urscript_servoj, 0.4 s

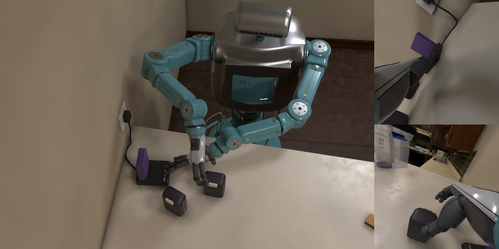R joints 129 35 -105 82 81 -52 74, 690 -152 1102, 21 38 -90, 96 -23 13, 81, tips 15 -1 124, 21 94 126, 4 95 125. L joints 92 -11 -84 56 62 -31 4, 609 -235 930, 35 -27 -90, -33 86 -39, 31, tips 56 -104 75, 27 -145 94, 4 -154 102. Torso joints 217. Camera 1391 -99 2321, -59 -10 -80, -12 99 -3
servoj([2.2526, 0.6185, -1.8382, 1.4330, 1.4115, -0.9161, 1.2970]) # right
rq_move(40) # right
set_thumb([0.015, -0.001, 0.124]) # right
set_index([0.021, 0.094, 0.126]) # right
set_middle([0.004, 0.095, 0.125]) # right
servoj([1.6100, -0.1871, -1.4680, 0.9765, 1.0742, -0.5429, 0.0781]) # left
rq_move(174) # left
set_thumb([0.056, -0.104, 0.075]) # left
set_index([0.027, -0.145, 0.094]) # left
set_middle([0.004, -0.154, 0.102]) # left
set_torso([0.217])

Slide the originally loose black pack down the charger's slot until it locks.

servoj([2.2324, 0.6223, -1.8304, 1.4252, 1.4242, -0.8920, 1.2628]) # right
set_index([0.021, 0.095, 0.126]) # right
servoj([1.6169, -0.2291, -1.4983, 0.9061, 1.1381, -0.6059, -0.0023]) # left
rq_move(214) # left
set_index([0.033, -0.113, 0.118]) # left
set_middle([0.005, -0.147, 0.109]) # left
set_torso([0.216])
